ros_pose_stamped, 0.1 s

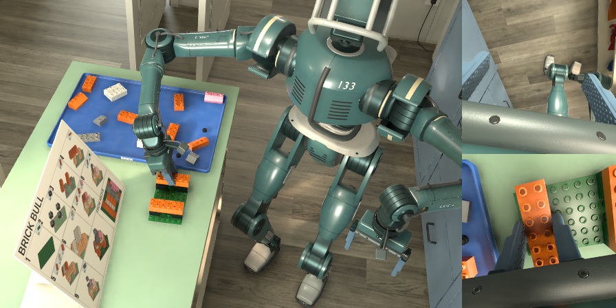R 426 -278 56, -17 28 -95, 88 48 -2, 30. L 441 329 220, 0 0 -100, 0 -100 0, 110. Base. Camera 1268 391 1335, -59 -34 -74, -56 82 8
right_pose: {position: {x: 0.4260, y: -0.2778, z: 0.0560}, orientation: {x: -0.504, y: -0.848, z: -0.076, w: 0.147}}
right_gripper: {position: 0.0305}
left_pose: {position: {x: 0.4407, y: 0.3288, z: 0.2204}, orientation: {x: 1.000, y: 0.001, z: 0.000, w: 0.000}}
left_gripper: {position: 0.1100}
base: {forward: 0.0000, left: 0.0000, turn_left: 0.000}

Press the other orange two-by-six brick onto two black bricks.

right_pose: {position: {x: 0.4255, y: -0.2783, z: 0.0559}, orientation: {x: -0.503, y: -0.848, z: -0.076, w: 0.147}}
right_gripper: {position: 0.0000}
left_pose: {position: {x: 0.4408, y: 0.3290, z: 0.2202}, orientation: {x: 1.000, y: 0.001, z: 0.000, w: 0.000}}
